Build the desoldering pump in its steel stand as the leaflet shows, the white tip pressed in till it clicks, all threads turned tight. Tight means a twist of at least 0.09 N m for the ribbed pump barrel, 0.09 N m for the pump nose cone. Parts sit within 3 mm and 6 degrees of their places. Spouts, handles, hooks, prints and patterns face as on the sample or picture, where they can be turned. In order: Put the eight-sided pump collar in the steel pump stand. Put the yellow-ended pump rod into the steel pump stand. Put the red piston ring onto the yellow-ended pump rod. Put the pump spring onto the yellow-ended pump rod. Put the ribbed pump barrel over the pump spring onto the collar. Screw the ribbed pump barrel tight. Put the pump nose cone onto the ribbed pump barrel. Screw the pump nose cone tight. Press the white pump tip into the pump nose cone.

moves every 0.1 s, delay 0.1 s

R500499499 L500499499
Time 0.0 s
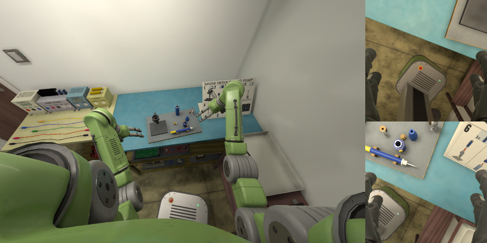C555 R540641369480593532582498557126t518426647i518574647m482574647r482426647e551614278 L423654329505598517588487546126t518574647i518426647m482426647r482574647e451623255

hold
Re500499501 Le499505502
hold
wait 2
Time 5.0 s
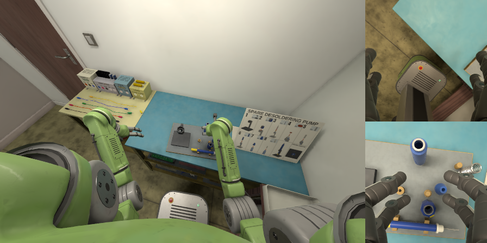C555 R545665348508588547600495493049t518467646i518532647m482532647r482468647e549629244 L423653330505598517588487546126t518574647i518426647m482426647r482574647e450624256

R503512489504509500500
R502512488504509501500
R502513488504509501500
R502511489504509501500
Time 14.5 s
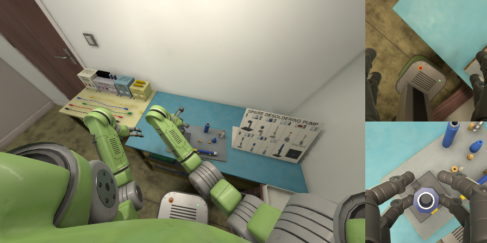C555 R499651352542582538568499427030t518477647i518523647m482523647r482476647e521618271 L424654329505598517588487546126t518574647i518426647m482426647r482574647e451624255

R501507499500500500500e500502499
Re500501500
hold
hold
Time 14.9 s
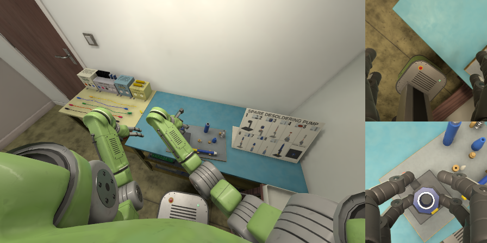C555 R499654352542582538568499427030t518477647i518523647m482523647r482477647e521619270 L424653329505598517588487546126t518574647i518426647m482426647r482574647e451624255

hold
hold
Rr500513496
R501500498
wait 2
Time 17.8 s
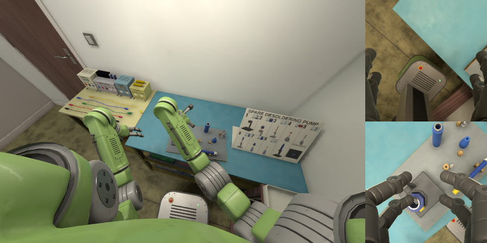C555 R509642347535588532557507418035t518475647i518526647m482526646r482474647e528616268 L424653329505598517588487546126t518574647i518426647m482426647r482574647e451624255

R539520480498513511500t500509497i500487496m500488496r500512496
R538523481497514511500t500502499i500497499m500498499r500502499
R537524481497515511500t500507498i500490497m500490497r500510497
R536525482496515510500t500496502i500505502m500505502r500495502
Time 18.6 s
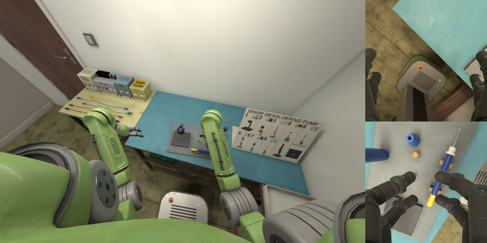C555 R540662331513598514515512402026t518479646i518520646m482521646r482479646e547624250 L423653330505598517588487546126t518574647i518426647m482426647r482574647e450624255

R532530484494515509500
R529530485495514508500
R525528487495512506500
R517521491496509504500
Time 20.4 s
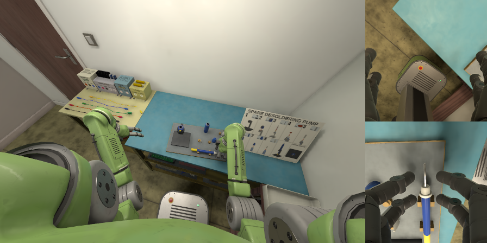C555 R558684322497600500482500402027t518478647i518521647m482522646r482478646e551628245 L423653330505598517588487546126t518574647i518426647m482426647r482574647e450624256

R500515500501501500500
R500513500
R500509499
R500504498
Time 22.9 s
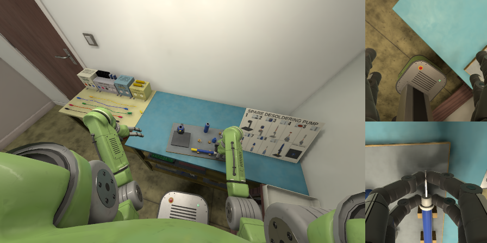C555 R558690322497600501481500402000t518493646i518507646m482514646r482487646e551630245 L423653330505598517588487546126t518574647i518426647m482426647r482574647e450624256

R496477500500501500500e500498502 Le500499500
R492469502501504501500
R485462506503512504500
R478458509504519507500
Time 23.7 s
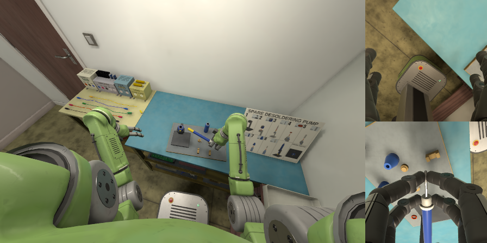C555 R545661328485598513443502418000t518493646i518507646m482514646r482487646e550622246 L423653330505598517588487546126t518574647i518426647m482426647r482574647e450623255

R482472507502528514500
R483473506501527515500
R484475506501527515500
R485477506500527516500
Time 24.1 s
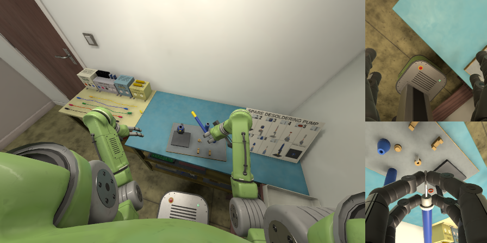C555 R537649331473593525415489449000t518493646i518507646m482514646r482487646e550617244 L423653330505598517588487546126t518574647i518426647m482426647r482574647e450623255

R485478505499526517500
R485478505499525518500
R486479505498524518500
R486480504497524519500
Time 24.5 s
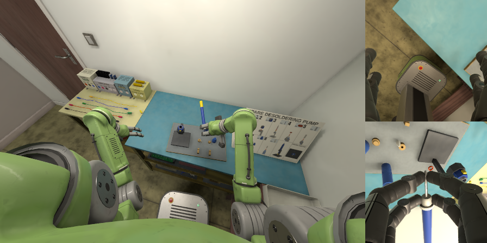C555 R530639335462585536407465485000t518493646i518507646m482514646r482487646e550614241 L423653330505598517588487546126t518574647i518426647m482426647r482574647e450623256

R486481504496523520500
R487481505496522521500
R488482505495521521500
R488482504495521522500
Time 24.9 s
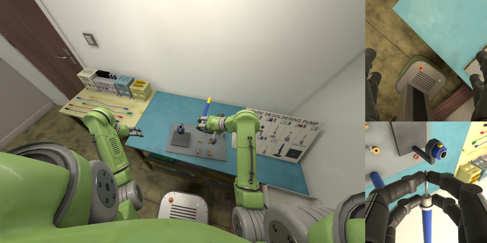C555 R524630338452575546423439519000t518493646i518507646m482514646r482487646e550613238 L423653330505598517588487546126t518574647i518426647m482426647r482574647e450623256

R487483504494520523500
R487484504493519523500
R488484504493518523500
R488484504492517524500
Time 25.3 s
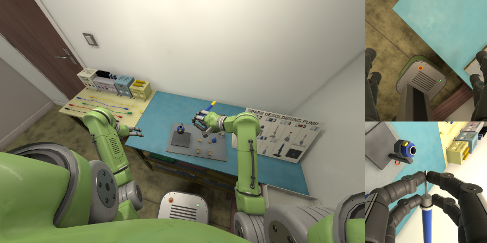C555 R518623340444562555457422545000t518493646i518507646m482514646r482487646e550612234 L423653330505598517588487546126t518574647i518426647m482426647r482574647e450623256

R488485504492516525500
R488486504492515525500
R488486504491513526500
R488486504490512526500t500509497i500487494m500485494
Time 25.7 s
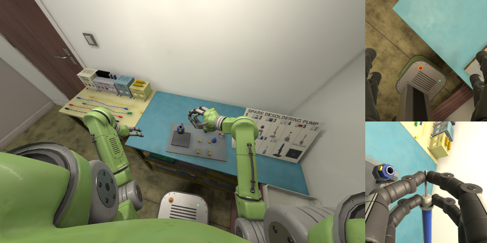C555 R512616343438547562500420561000t518493646i518507646m482514646r482487646e550612231 L423653330505598517588487546126t518574647i518426647m482426647r482574647e450623256

R488486504490512526500
R488486504490511527500
R488487504489509527500
R488489504489508527500
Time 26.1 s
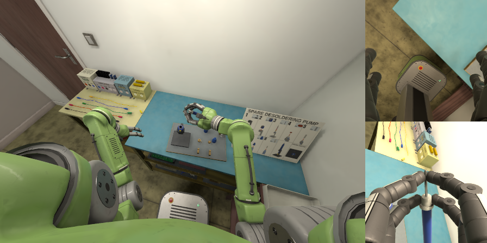C555 R506609345433531567541440569000t518493647i518507646m482514646r482486646e550611229 L423653330505598517588487546126t518574647i518426647m482426647r482574647e450623256

R488489504489507528500
R488490504489506528500
R487494504489504527500
R488498504490503525500
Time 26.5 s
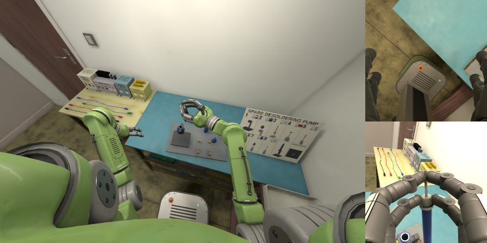C555 R501605348430514570566475571000t518493647i518507646m482514646r482486646e550612229 L423653330505598517588487546126t518574647i518426647m482426647r482574647e450623256

R493501503493502519500
R497503501496501512500
R499503499498500505500
hold
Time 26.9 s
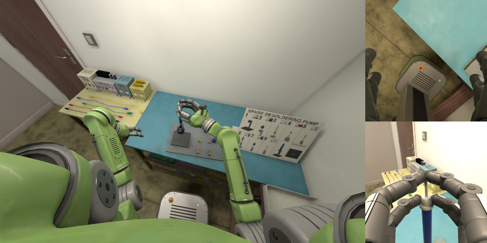C555 R498605349430503571571500571000t518493647i518507646m482514646r482486646e551614229 L423653330505598517588487546126t518574647i518426647m482426647r482574647e450623255

R500500498500500500500
hold
hold
R501501499
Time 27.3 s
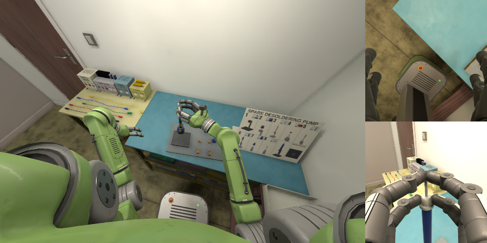C555 R498606349429503571571500571000t518493647i518507646m482514646r482486646e551614229 L423653330505598517588487546126t518574647i518426647m482426647r482574647e450623256

R501503499501500500500
R501505499e500509500 Le500499500
R501506499e500511500 Le500498500
R500507499
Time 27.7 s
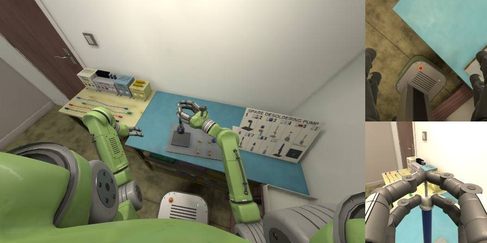C555 R498607349430503571571500571000t518493647i518507646m482514646r482486646e551615229 L423652330505598517588487546126t518574647i518426647m482426647r482574647e450622256

R500506499
R500504499
hold
hold
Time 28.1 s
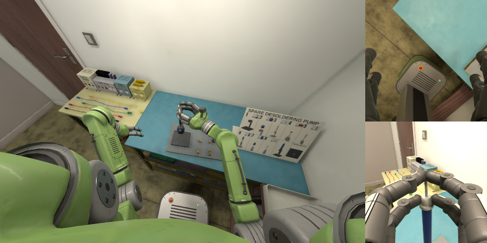C555 R498609349430503571571500571000t518493647i518507646m482514646r482486646e551617229 L423652330505598517588487546126t518574647i518426647m482426647r482574647e450622255

hold
R501505498
R501513498
R500523499
R500532499t500510495i500488495
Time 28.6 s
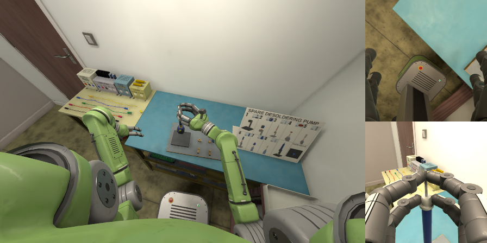C555 R498612349429503571571500571000t518493647i518507646m482514646r482486646e551618228 L423652330505598517588487546126t518574647i518426647m482426647r482574647e450622255

R501536499
R501538499
R500539499
R500538499
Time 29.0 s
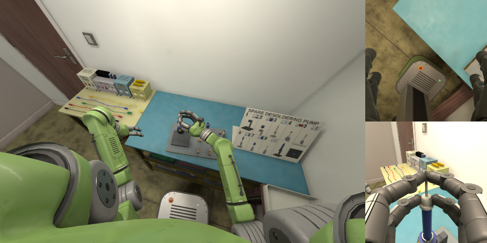C555 R498627349429503571571500571000t518493646i518508646m482514646r482487646e551624228 L423652330505598517588487546126t518574647i518426647m482426647r482574647e450622255

R500532499
R500525499
R500518499
R501511499
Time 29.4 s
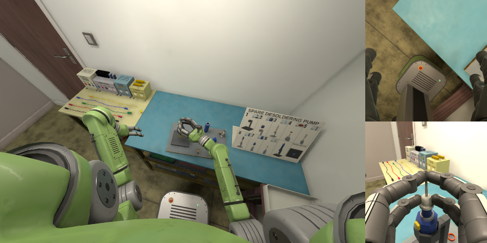C555 R498641349430503571571500571000t518493646i518508646m482514646r482487646e551629229 L423652330505598517588487546126t518574647i518426647m482426647r482574647e450622255

R501505499
hold
hold
Rt500505497i500490496m500488495r500511496
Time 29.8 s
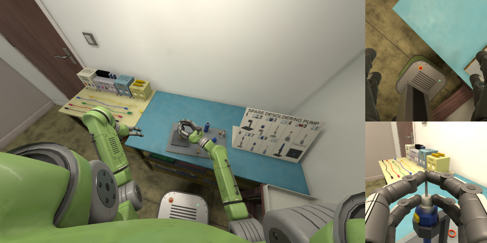C555 R498645349430503571571500571000t518493646i518508646m482514646r482487646e551630229 L423652330505598517588487546126t518574647i518426647m482426647r482574647e450622255

Rt500488504i500509503m500505503r500494503
Rt500461507i500535507m500529506r500467507
Rt500447504i500560502m500547504r500449502
R500499499t500448497i500550499m500547499r500455499
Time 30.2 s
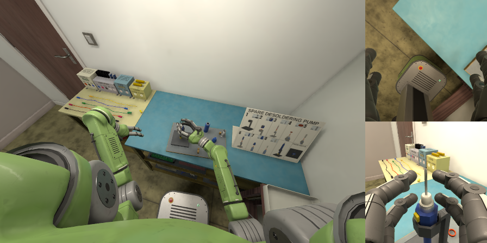C555 R498645349430503571571500571040t518470653i518525652m482528651r482470652e551630229 L423652330505598517588487546126t518574647i518426647m482426647r482574647e450622255

Rt500471495i500537494m500535495r500465494
Rt500483495i500518495m500521495
Rr500490497
Rt500495498m500505498
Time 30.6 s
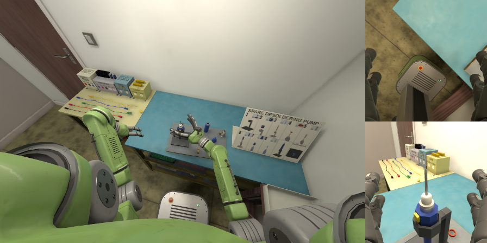C555 R498645349430503571571500571126t518429648i518572648m482571648r482428648e551630229 L423652330505598517588487546126t518574647i518426647m482426647r482574647e450622255

Rt500497499
R500498499501502500500t500510500i500496500m500496500r500505500
R500497498501506500500t500514500i500490500m500490500r500510500
R499495498500510500500t500512500i500489500m500488500r500511500
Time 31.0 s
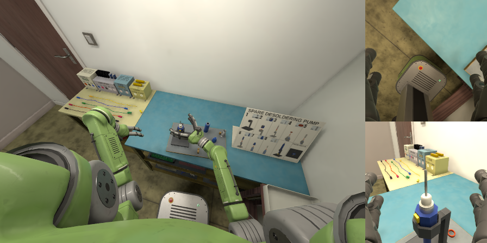C555 R498644349431502573573499569125t518431647i518571647m482571647r482429647e551630228 L423652330505598517588487546126t518574647i518426647m482426647r482574647e450622255

R498492498500514500500t500508499i500490499m500490499r500510499
R497491497500517500500t500505500i500491499m500492499r500509499
R497491497500518500500t500504500i500497500m500496500r500504500
R498491498500518500500t500500501m500499500
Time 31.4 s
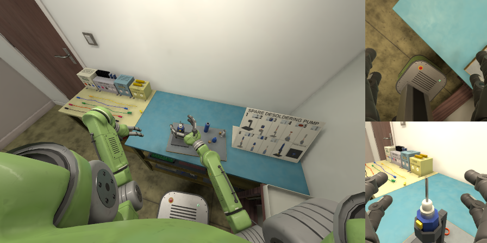C555 R497642349449503586586499551099t518442647i518558647m482558646r482443646e554628223 L423652330505598517588487546126t518574647i518426647m482426647r482574647e450622256

R498491499500519500500i500493501m500492501r500507501
R499492498500517500500t500497500i500499500m500499500r500502500
R499494498500513500500t500499500i500501500m500499500r500500499
R500496499500509500500t500506500i500496500m500495500r500505500
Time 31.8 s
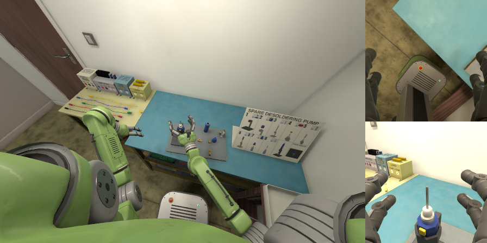C555 R497638348472503596596499528098t518441647i518555647m482554647r482446647e557626225 L423652330505598517588487546126t518574647i518426647m482426647r482574647e450622255

R500497499t500502499i500500499m500501499r500499499
Rt500503500i500497500m500497500r500503501
Rt500499499i500502499m500504500r500496500
hold
R501497500t500505500i500496500m500495500r500505500
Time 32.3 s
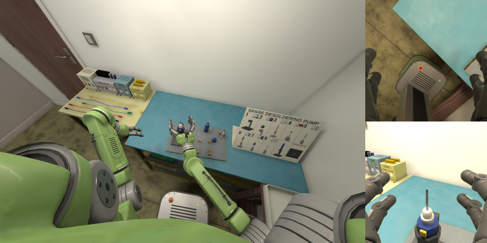C555 R497637348477503597597499523094t518444647i518554647m482554647r482446647e557625226 L423652330505598517588487546126t518574647i518426647m482426647r482574647e450622255

R500491500t500510500i500490500m500489499r500511499
R500486501498501501500t500513497i500488498r500511499
R501482504494501501500i500488494m500488492r500512493
R502483509489501502500t500506497i500488488m500487486r500513487
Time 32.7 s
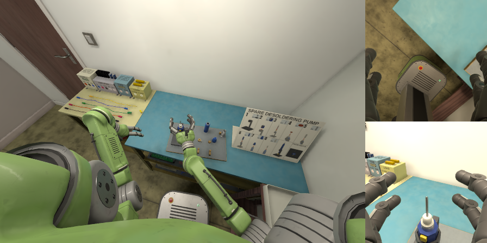C555 R497633349478505597598500522074t518455645i518545646m482545646r482455646e557623226 L423652330505598517588487546126t518574647i518426647m482426647r482574647e450622255

R502490516485501502500t500504496i500488486m500488486r500512486e490469511
R502497520483501502500t500507492i500489490m500490491r500510490e487475516 Le501498499
R502501521482501503500t500512488i500490495m500491496r500509495e486485519
R502505519482502503500t500510490i500497498m500497498r500503498e486495521
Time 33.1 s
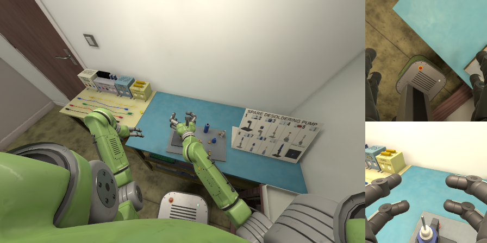C555 R498633357479526594598508519051t518463638i518530632m482530631r482470632e553614232 L423654330505598517588487546126t518574647i518426647m482426647r482574647e451624255

R501507518482502502500t500507494i500496499m500496499r500504499e486498524
R501509517482502502500t500504498m500498500r500502500e486498527
R502510516482503502500t500502501i500499500m500499500r500501500e486497529
R502512515482503501500t500496504i500495499m500496499r500504499e486496531
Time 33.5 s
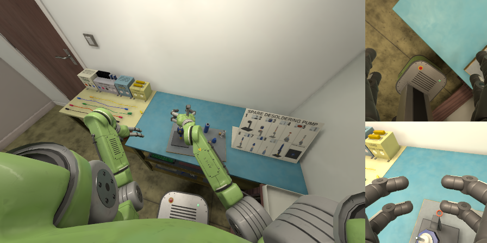C555 R499637365480549585598517513037t518473630i518526631m482525630r482475630e547612242 L423654330505598517588487546126t518574647i518426647m482426647r482574647e451623255

R501513515482503501500t500502500i500499500m500499500r500501500e486496533
R501514514482504501500e486497534 Le500500500
R502514513482505501500m500501501
R502516511483505500500t500502499
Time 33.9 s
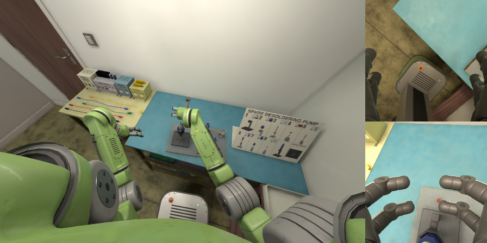C555 R499643371484570569598521502034t518474631i518524630m482524630r482476630e541609256 L423653330505598517588487546126t518574647i518426647m482426647r482574647e451623255

R501517510483505500500
R501517509483505500500
R501517509483505500500
R501518507483506500500
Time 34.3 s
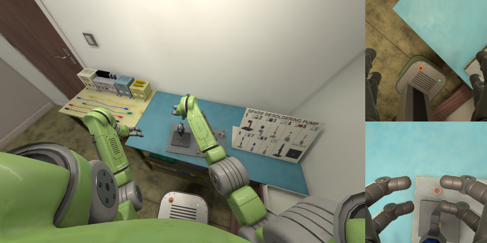C555 R499651375488586550597520489033t518475631i518524630m482524631r482476630e536604271 L424653329505598517588487546126t518574647i518426647m482426647r482574647e451623255

R501519506483506499500
R501519506483506498500
R501518505484506498500
R501518504484506498500
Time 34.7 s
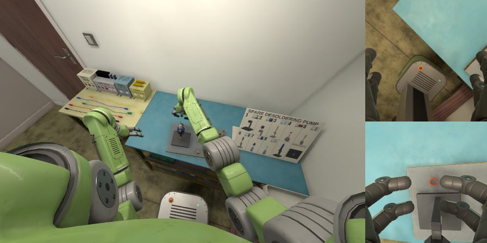C555 R500661378493596526596513476033t518475631i518524630m482524631r482476630e531597287 L423653329505598517588487546126t518574647i518426647m482426647r482574647e451623255

R501518503485506498500
R500515502487505498500
R500512501490504499500
R501507499493503499500
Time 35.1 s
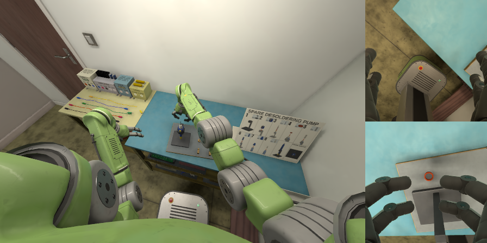C555 R500669379498600505594504466033t518475631i518524630m482524631r482476630e527589303 L424653329505598517588487546126t518574647i518426647m482426647r482574647e451623254

R501502498
hold
hold
hold
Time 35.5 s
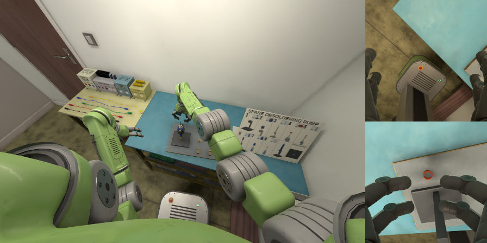C555 R500670378498600500593502464033t518475631i518524630m482524631r482476630e525586308 L424653329505598517588487546126t518574647i518426647m482426647r482574647e451623254

hold
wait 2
R502499498
hold
hold
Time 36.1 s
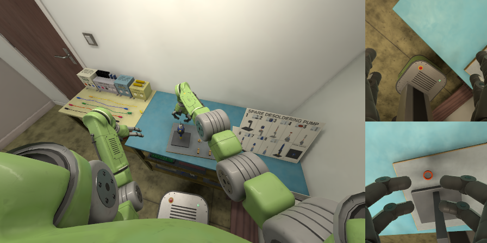C555 R500670379498600501593502464033t518475631i518524630m482524631r482476630e525586307 L424653329505598517588487546126t518574647i518426647m482426647r482574647e451623254

hold
R501501498 L501501499
R501506499e500507501 L501507499e499507501
R501514499e500515501 L501514499e499515501
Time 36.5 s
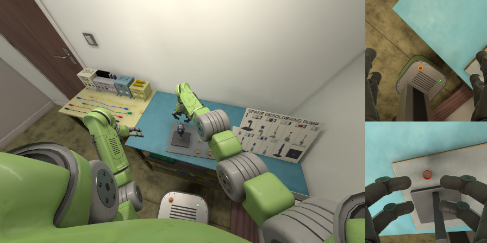C555 R500671379498600501593502464033t518475631i518524630m482524631r482476630e525586308 L424653329505598517588487546126t518574647i518426647m482426647r482574647e451623254

R501521498e500521501 L501521499e500521501
R501525499e500523501 L500525499e500524500
R501525499e500524501 L501525499e500525500
R500522499e500523501 L501522499e500524501
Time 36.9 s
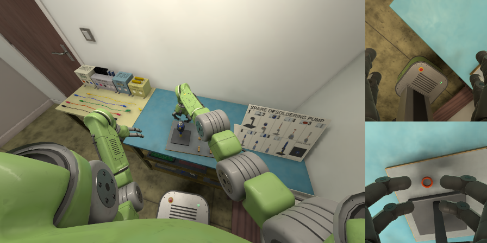C555 R500672378498600501593502464033t518475631i518524630m482524631r482476630e525586308 L423655329505598517588487546126t518574647i518426647m482426647r482574647e451622254

R501521498e500522500 L501521499e500522501
R501519498e500521500 L501520498e500521501
R501514498e500518500 L501515498e499518502
R501506498e500511500 L501507499e498511503
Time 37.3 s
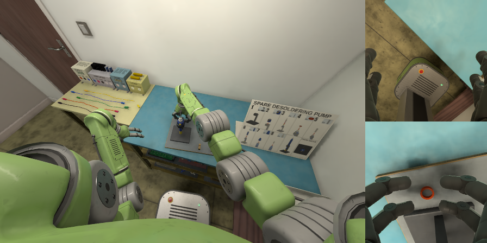C555 R500672378498600501593502464033t518475631i518524630m482524631r482476630e525586308 L424655329505598517588487546126t518574647i518426647m482426647r482574647e451623254

hold
hold
R501500498e499500502 Le499500501
hold
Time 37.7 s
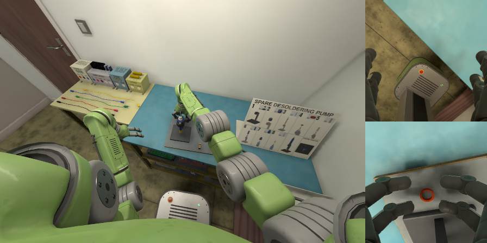C555 R500671378498600501593502464033t518475631i518524630m482524631r482476630e525587307 L424654329505598517588487546126t518574647i518426647m482426647r482574647e451624255

hold
R501504498
R501509497t500502500i500498500m500498500r500501500
R501511497t500507500i500493500m500493500r500507500e501512500
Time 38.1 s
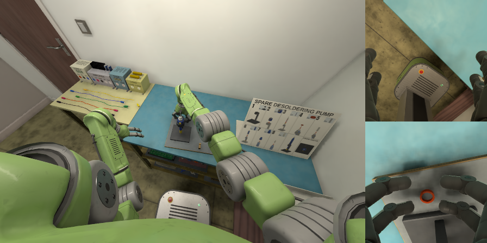C555 R500673378498600501593502464033t518475631i518524630m482524631r482476630e525587308 L424654329505598517588487546126t518574647i518426647m482426647r482574647e451624255

R501511498t500503500i500498500m500498500r500502500e501512499
R502508498t500502499i500496499m500496499r500504499e501507499
Rt500501500i500497500m500497500r500502500e500503501 Le499499501
R501499499t500503500i500495500m500495500r500504500
